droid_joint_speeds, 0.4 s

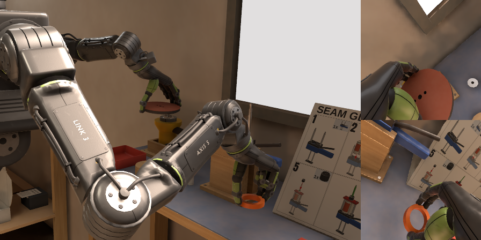R joints 5 48 1 114 37 -78 23, 456 -385 83, 0 -1 -100, 99 -11 0, 50, tips 15 12 124, 24 76 125, 6 78 126, -10 43 56, -22 42 51. L joints 80 32 -79 110 45 -88 75, 516 77 191, 5 0 -100, -100 0 -5, 96, tips 16 20 118, 21 -113 121, 4 -114 122, -13 -109 121, -28 -104 103. Torso joints 432. Base. Camera -193 -981 465, 58 78 -24, 81 -59 4

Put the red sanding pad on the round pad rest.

[0.00, 0.00, 0.00, 0.00, 0.00, 0.00, 0.00, 0.63, 0.000, 0.000, 0.000, 0.000, 0.000, 0.000, 0.000, 0.000, 0.000, 0.000, 0.000, 0.000, 0.000, 0.000, 0.000, -0.22, -0.30, -0.26, 0.27, -0.35, -0.26, 0.53, 0.00, -0.004, 0.001, 0.000, 0.000, 0.000, 0.000, 0.000, 0.000, 0.000, 0.000, 0.000, 0.000, 0.000, 0.000, 0.000, -0.001, 0.000, 0.000, 0.000]
